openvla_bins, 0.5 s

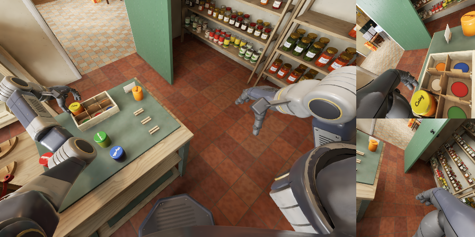R 215 -10 465, 0 56 83, -18 -81 55, 96, tips 15 -12 123, 21 106 124, 4 106 125, -13 107 122, -28 104 102. L -497 -66 708, 0 56 83, -8 82 -56, 67, tips 15 -6 124, 24 -88 126, 6 -87 126, -10 -41 65, -22 -40 58. Base. Camera 1429, 0 -56 -83

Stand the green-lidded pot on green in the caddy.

128 128 128 128 128 128 255 128 128 128 128 128 128 128 128 128 128 128 128 128 128 128 136 119 100 128 128 128 179 128 128 128 128 128 128 128 128 128 128 128 128 128 129 129 128 128 128
